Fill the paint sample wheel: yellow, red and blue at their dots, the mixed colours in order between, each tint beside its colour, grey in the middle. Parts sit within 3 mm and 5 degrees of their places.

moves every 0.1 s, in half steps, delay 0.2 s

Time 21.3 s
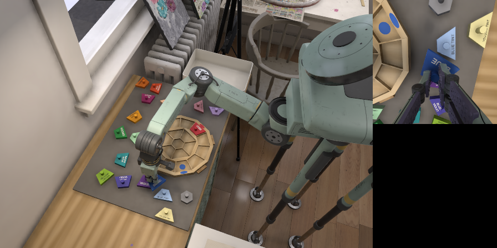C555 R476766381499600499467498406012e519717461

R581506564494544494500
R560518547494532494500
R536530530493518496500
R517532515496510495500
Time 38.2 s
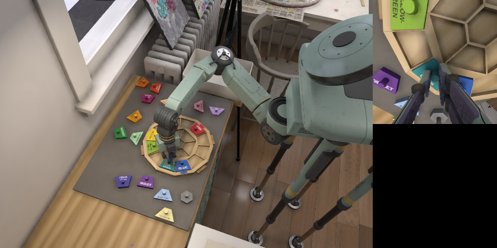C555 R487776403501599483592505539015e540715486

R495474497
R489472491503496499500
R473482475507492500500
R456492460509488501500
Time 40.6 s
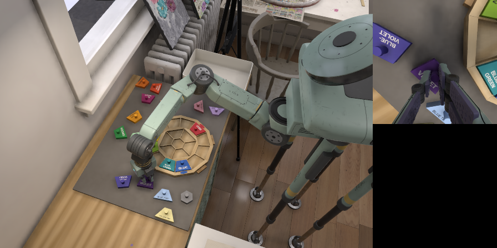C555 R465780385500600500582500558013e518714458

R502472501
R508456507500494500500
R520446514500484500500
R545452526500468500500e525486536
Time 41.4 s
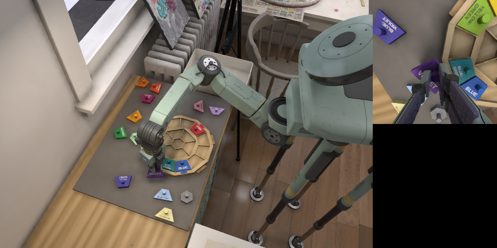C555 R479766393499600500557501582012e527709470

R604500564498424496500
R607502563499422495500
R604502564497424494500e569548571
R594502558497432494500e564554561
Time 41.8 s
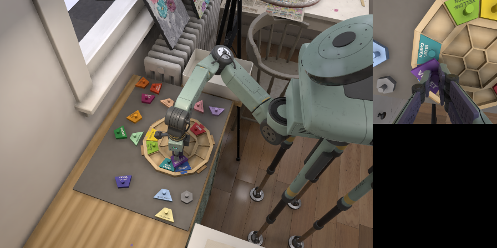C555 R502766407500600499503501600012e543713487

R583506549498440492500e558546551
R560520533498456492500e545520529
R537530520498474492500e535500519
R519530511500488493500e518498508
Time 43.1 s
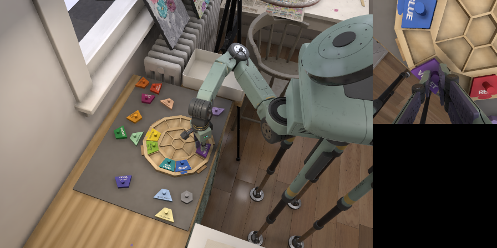C555 R521773418508600497455507589012e559723500

R500510500504500509500
R503516499506500517500
R504510498
hold
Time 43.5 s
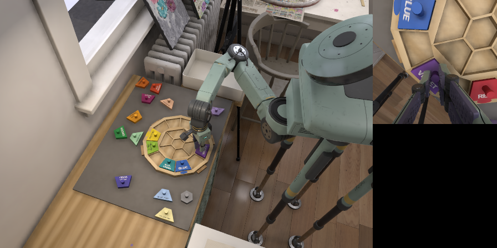C555 R521776419504600499454503589012e559723500

R500500500500500500500
hold
R500500500500500500525
hold
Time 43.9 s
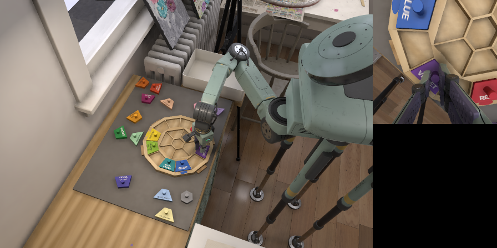C555 R521777418501600500454501589012e559723500

hold
R500498500
R500496500
R500488500
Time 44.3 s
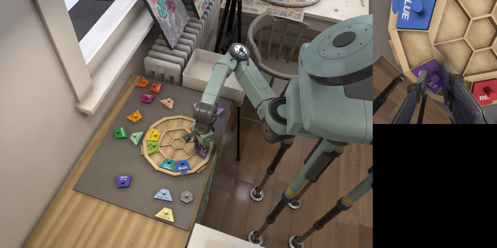C555 R521777418501600500454501589032e559723500

R499478502
R494472506
R486472515
R468482539500498500500
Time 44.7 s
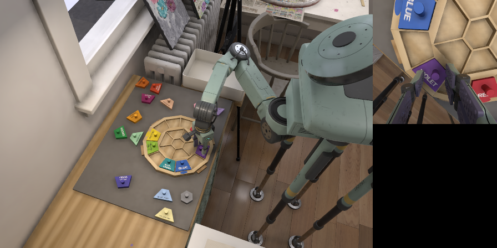C555 R521774418501600500454501589037e560721500

R447490562500496500500
R428498583500496500500
R417500593502496501500e525490508
R413500597502494501500e519482504
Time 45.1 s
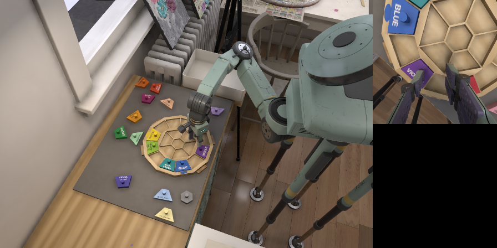C555 R514770427501600500453501588037e563722501

R411500600502494501500
R410502602501494503500
R413500600501494503500
R412500602502494501500
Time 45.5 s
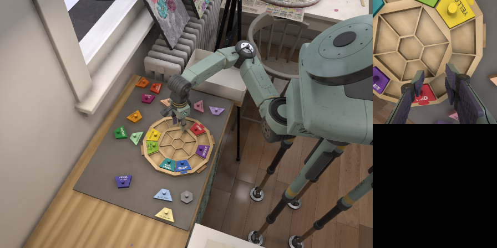C555 R494770450501600499449501586037e566722502

R413500597503494502500
R413502597
R412502599502496504500
R419510589501494503500
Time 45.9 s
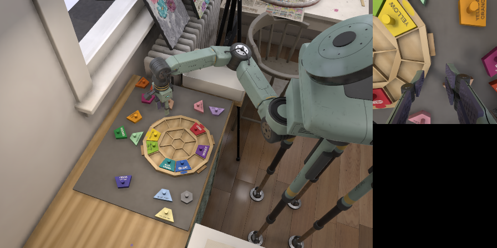C555 R478770469501600499446502584037e561723501

R433520574
R453522551503496502500
R469520533
R485512514
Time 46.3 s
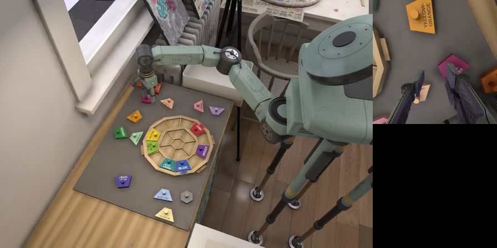C555 R462772488501600498443502582037e550725495

hold
R498500499
hold
R498502499500500500462
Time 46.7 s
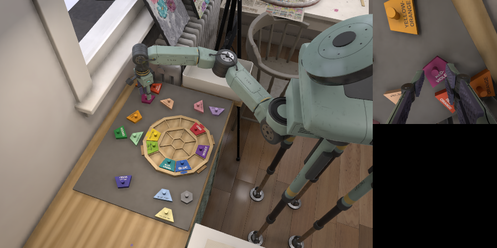C555 R458775493501600500442501581037e547726494

R498518499
R498534499
R500528500
R500512500
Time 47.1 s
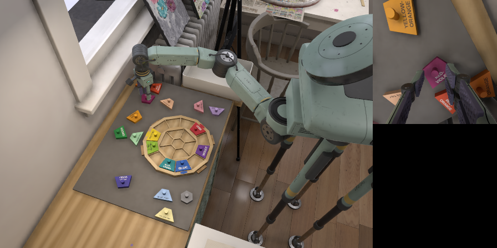C555 R457776493501600500442500581037e547727494

R500502500501500503500
hold
R500500500500500500500
R500498500
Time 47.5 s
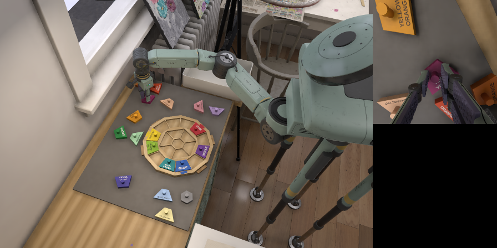C555 R457780493500600500442500581016e547729494

R500486500
R501472498
R507456492500504500500
R518446485500508500500
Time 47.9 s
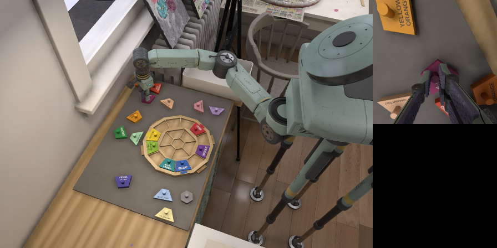C555 R457778493500600500442500581013e547727494

R538452467500518500500
R557462447500530500500
R575480433498538499500
R583492426497542498500
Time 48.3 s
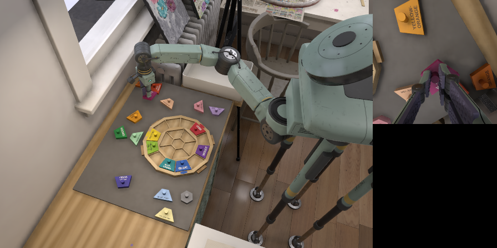C555 R461769489499600500448499585012e551723495

R587498419498546496500
R586500421499544497500e545496517
R586500421498544499500e545494515
R586500421497546498500
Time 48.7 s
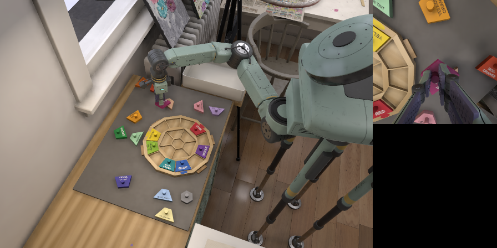C555 R478766473499600501477499597012e563719501

R586500421498546496500
R589500420500546496500
R586500421500544496500
R586500421500544493500
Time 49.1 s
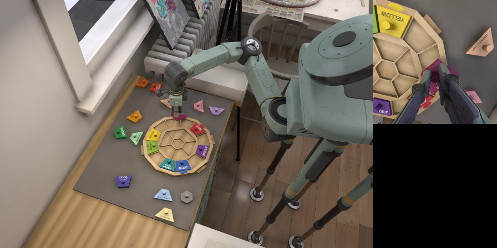C555 R499766454500600501514499599012e574714503

R579502426500540493500
R566506439500534493500
R549520457500524493500
R531530472500516493500
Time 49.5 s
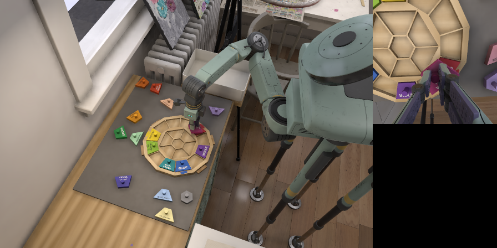C555 R515766439503600502541497591012e577708502

R514530485499508495500
R506524494499504495500
hold
R500502500500500500500
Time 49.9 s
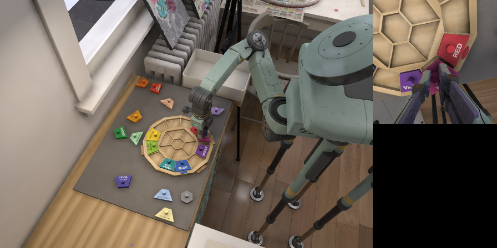C555 R522771432508600502552494585012e575706501

R500500500
hold
hold
R497508501500498500500
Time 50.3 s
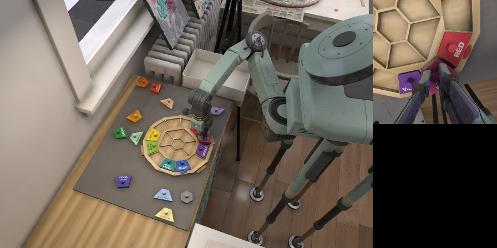C555 R523773432509600502552494585012e575707501

R496514500500496500500
R494512499
R494506499499500502500
R500508500498500511500
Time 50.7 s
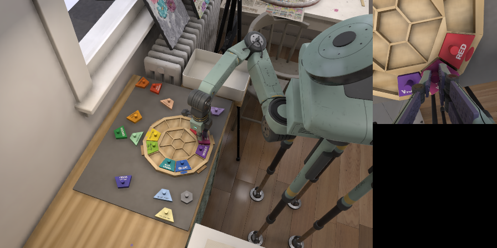C555 R522775432509600502551494586012e574708501

R504512500496500519500
R504510500496500514500
hold
hold
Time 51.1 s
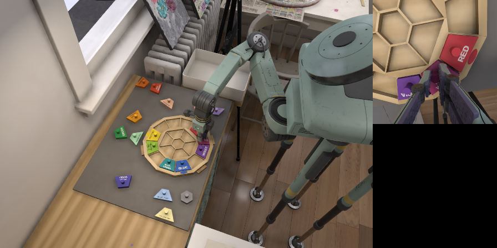C555 R522777432500600500551500586012e579710503

hold
R500500500500500500525
R500498500
hold
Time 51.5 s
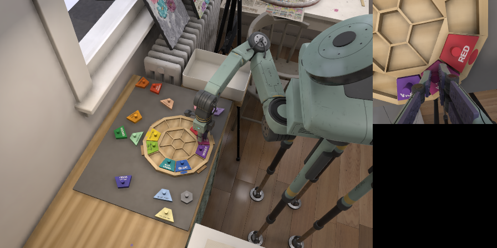C555 R522777432500600500551500586012e579710503

R500496500
R500488500
R499478502
R495472509500498500500
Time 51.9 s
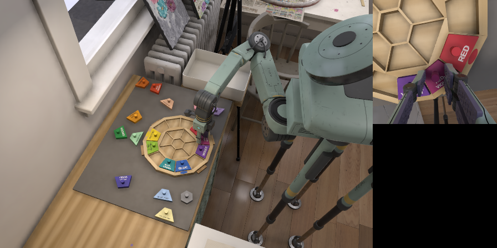C555 R522776432500600500551500586037e579710503

R487472518500494500500
R471480541500486500500
R452492565500478500500
R437498588500470500500e505536512
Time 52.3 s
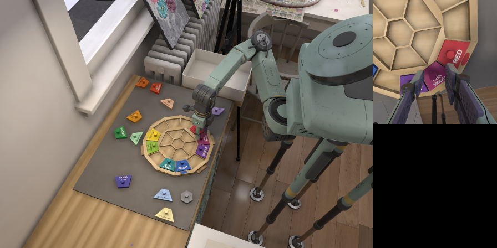C555 R520770435500600500548500588038e580708502

R428500602500466500500e498538511
R423500610502462501500e489538507
R422502609502462501500e482528503
R422502609502462501500e477520500
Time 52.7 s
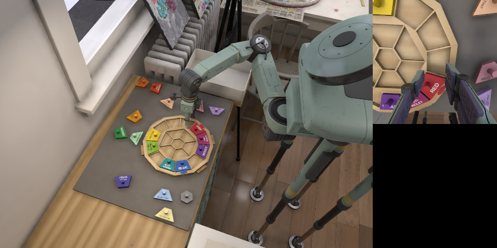C555 R504769458500600499523501597037e581717505

R423500608503462502500e467518497
R422500609503462502500
R423502608502464501500
R421500607502464501500
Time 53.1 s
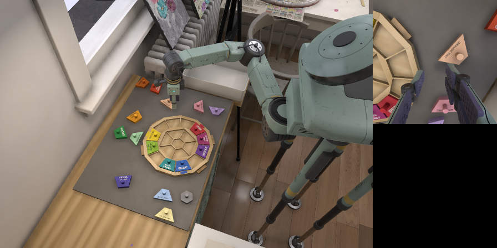C555 R488770482501600499495501600038e574722505

R423502608503464502500
R429510597503466502500
R442518579502472504500
R458522556502480504500
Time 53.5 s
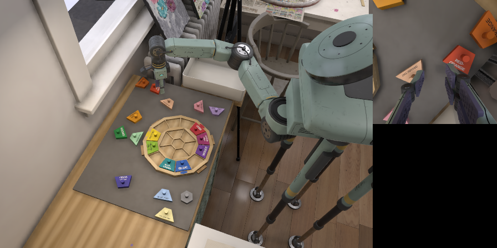C555 R472771504501600499469502595038e561724501

R472520535503488502500
R486510515503494502500
R495502504
hold
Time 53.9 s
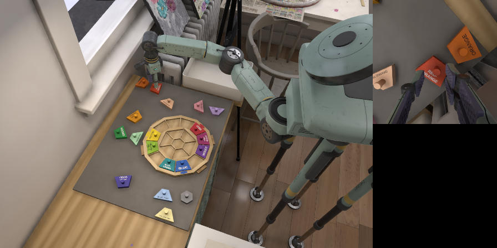C555 R466775513501600499459501591038e554726498

hold
hold
hold
hold
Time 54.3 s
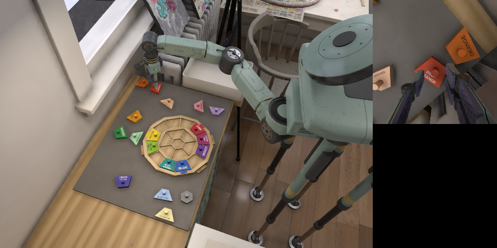C555 R466774513500600500459500591038e554726498

R497500501
hold
R500500500
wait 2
R500518500500500500462
R500534500
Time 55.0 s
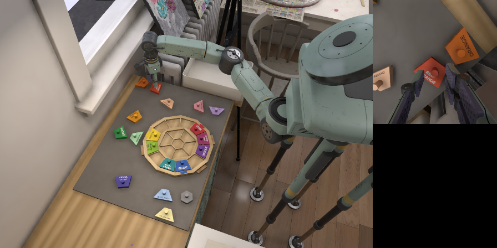C555 R466774513500600500459500591038e554726498

R500530500
R500512500
R500502500
hold
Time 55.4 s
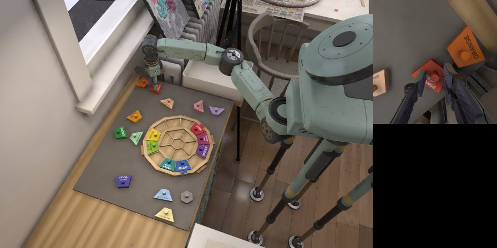C555 R466779513500600500459500591026e554728499

hold
R500498500
R500488500
R501472498
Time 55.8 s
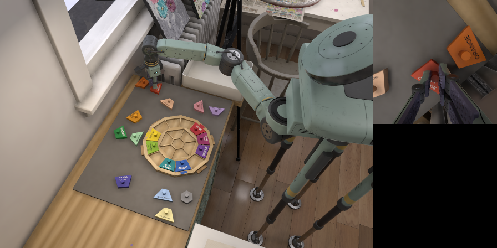C555 R466780513500600500459500591013e555728499

R507454492500494500500
R515446479500484500500
R533454452500466500500
R548466426501450498500
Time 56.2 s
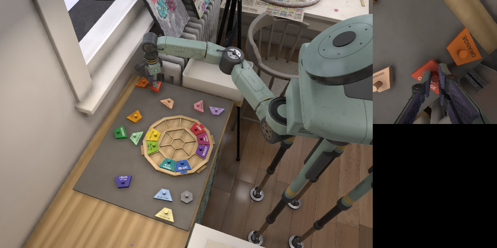C555 R466774512500600500458500591012e555725498

R562478407499436497500
R571490396498426499500e561486519
R576498387499420497500e556480515
R577500385499422495500e545486510
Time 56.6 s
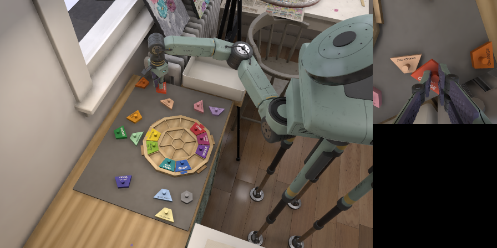C555 R478766495499600501425499566012e568721503

R576500387499422495500
R573500392500424493500
R569502399502428492500e508482498
R557506415504440493500e504466493
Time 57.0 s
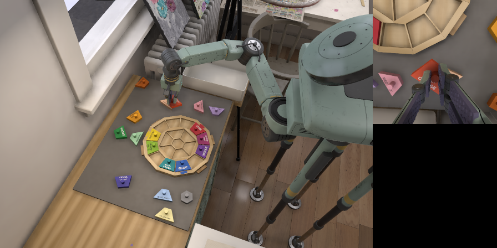C555 R492766474500600502402500521012e575719504

R540518440503458495500e499480495
R525530461502474497500
R514532480502486497500
R505524491
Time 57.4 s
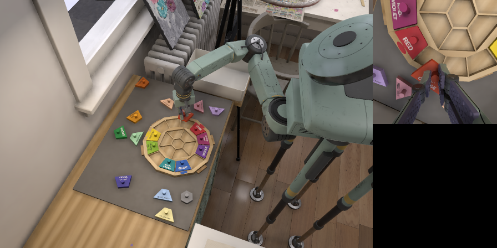C555 R505768455502600507403504475012e576715503

hold
hold
R500500500
hold
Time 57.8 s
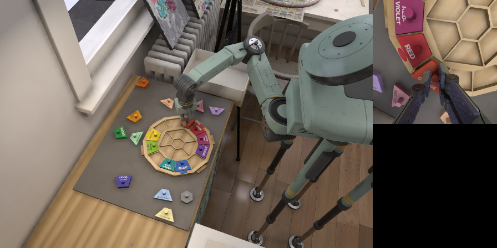C555 R506772453503600508405505471012e575716504

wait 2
R499508497502498501500
R500514496
R499510495500498500500
R498506496
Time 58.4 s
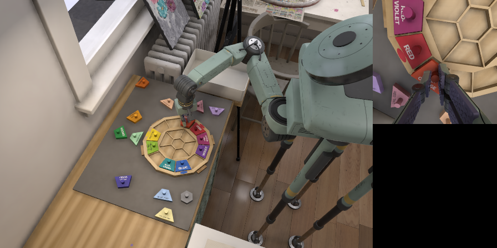C555 R506774452503600508405505470012e575716504

R500510500492500502500
R502514504484500507500
R502510504487500506500
R501502503495500501500
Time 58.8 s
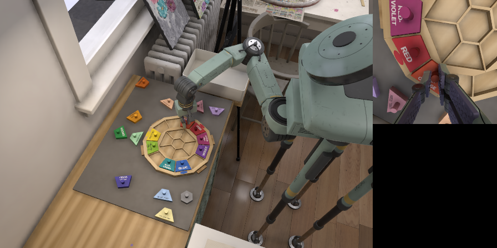C555 R505776452502600504405503470012e575718504

hold
hold
R500500500
hold
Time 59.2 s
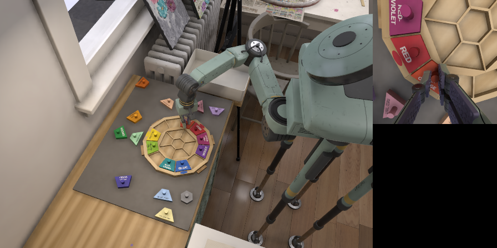C555 R506777452500600500405500469012e579721506

R500500500500500500526
hold
R500498500
hold
R500494500
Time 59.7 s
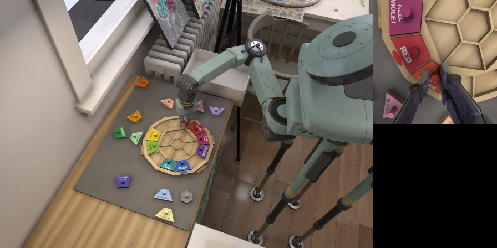C555 R506776452500600500405500469026e579721506

R500484500
R498474503
R493470508502498501500
R481476524504494500500
